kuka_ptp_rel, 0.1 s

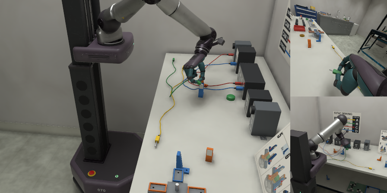R joints 37 60 46 93 101 -93 3, 504 -203 116, 18 -36 -92, -73 -67 11, 1, tips 18 34 106, 19 57 109, 6 45 63, -10 42 56, -22 42 51. Torso joints 716. Base. Camera 478 -1340 718, -16 85 -51, 99 17 -3

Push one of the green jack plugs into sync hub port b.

PTP_REL {A1 -2.18, A2 -0.25, A3 0.22, A4 -0.39, A5 -1.45, A6 -0.01, A7 -1.86}
GRIP(0.0)
